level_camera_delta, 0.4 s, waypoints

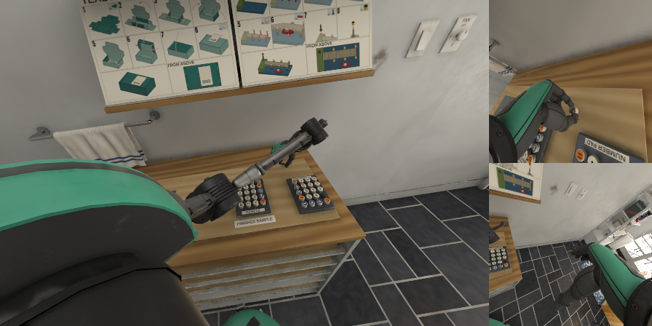R 336 3 169, 0 100 0, 68 0 74, 96, tips 15 -12 123, 21 106 124, 4 106 125, -13 107 122, -28 104 102. L 114 458 515, 0 100 2, 71 2 -71, 6, tips 15 -33 124, 16 -62 125, 7 -45 63, -10 -42 56, -22 -42 51. Base. Head 43 34. Camera 1283, -7 65 76, 99 10 0

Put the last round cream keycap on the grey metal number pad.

R499500500 L587505399500492499494t501490497i502510497m500500500r500500500l501500500 B500500500
